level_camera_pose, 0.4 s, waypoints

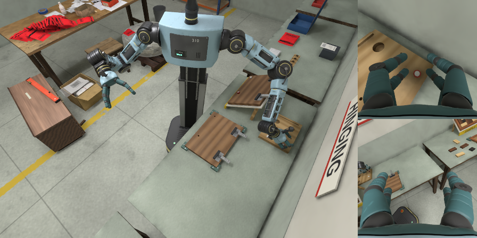R -291 652 592, 49 51 -70, -87 22 -45, 112, tips 19 -66 131, 19 66 131, -19 66 131, -19 -66 131. L 616 1002 540, 77 64 -6, -7 0 -100, 37, tips 19 26 131, 19 -27 131, -19 -27 131, -19 27 131. Base. Camera 1067, -2 81 58, 100 3 0
R427663398549551430413522455112t500500500i500500500m500500500r500500500 L654750385577564494493500400037t500500500i500500500m500500500r500500500 B500500500

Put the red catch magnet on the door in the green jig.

L654755385576564494493500400024t500492500i500506500m500508500r500492500
